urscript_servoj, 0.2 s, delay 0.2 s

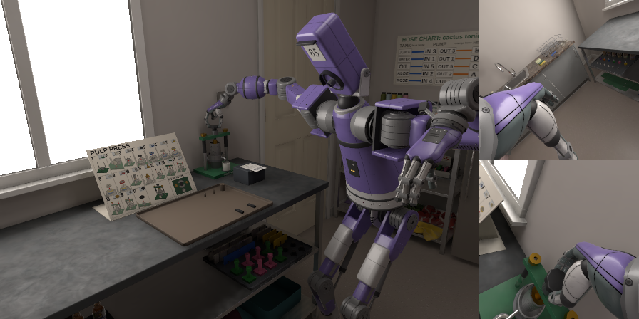R joints 77 114 -64 63 110 -50 -3, 250 -786 255, 1 -1 -100, 70 -72 2, 43, tips 14 17 124, 24 75 125, 6 76 125, -10 43 56. L joints 114 113 -60 122 96 -78 17, 328 454 321, 0 0 -100, -100 -9 0, 96, tips 15 12 123, 21 -106 124, 4 -106 125, -13 -107 122. Torso joints 432. Base. Camera 980 881 611, -45 -85 -29, -88 47 -3
servoj([1.3394, 1.9889, -1.1188, 1.0934, 1.9237, -0.8690, -0.0517]) # right
rq_move(141) # right
set_thumb([0.014, 0.017, 0.124]) # right
set_index([0.024, 0.075, 0.125]) # right
set_middle([0.006, 0.076, 0.125]) # right
set_ring([-0.010, 0.043, 0.056]) # right
servoj([1.9982, 1.9792, -1.0430, 2.1366, 1.6810, -1.3681, 0.2885]) # left
rq_move(0) # left
set_thumb([0.015, 0.012, 0.123]) # left
set_index([0.021, -0.106, 0.124]) # left
set_middle([0.004, -0.106, 0.125]) # left
set_ring([-0.013, -0.107, 0.122]) # left
set_torso([0.432])
set_base([0.000, 0.000, 0.0000])

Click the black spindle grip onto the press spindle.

servoj([1.3309, 1.9792, -1.1164, 1.0881, 1.9179, -0.8794, -0.0479]) # right
rq_move(180) # right
set_thumb([0.020, 0.064, 0.106]) # right
set_index([0.022, 0.050, 0.118]) # right
set_middle([0.006, 0.051, 0.117]) # right
servoj([1.9979, 1.9756, -1.0373, 2.1385, 1.6802, -1.3727, 0.2938]) # left
set_base([0.000, 0.000, 0.0005])
